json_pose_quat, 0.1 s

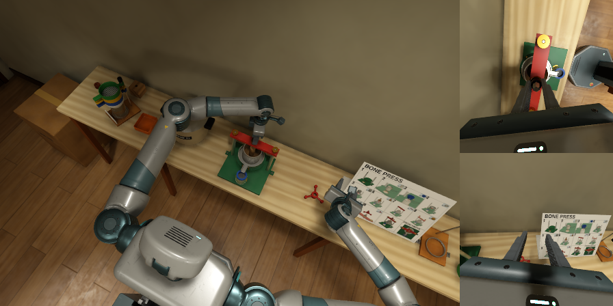R 647 -422 347, 81 -14 -57, -17 -98 0, 50. L 713 18 269, 0 1 -100, -95 -32 0, 27. Base. Camera 44 -126 1411, 42 17 -89, 45 -89 5
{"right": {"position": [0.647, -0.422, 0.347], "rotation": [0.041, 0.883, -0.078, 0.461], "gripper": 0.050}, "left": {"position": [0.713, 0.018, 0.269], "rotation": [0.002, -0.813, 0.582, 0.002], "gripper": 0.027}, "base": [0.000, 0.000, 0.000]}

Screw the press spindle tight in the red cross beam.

{"right": {"position": [0.646, -0.422, 0.347]}, "left": {"position": [0.712, 0.017, 0.269], "rotation": [0.002, -0.715, 0.699, 0.002], "gripper": 0.020}}
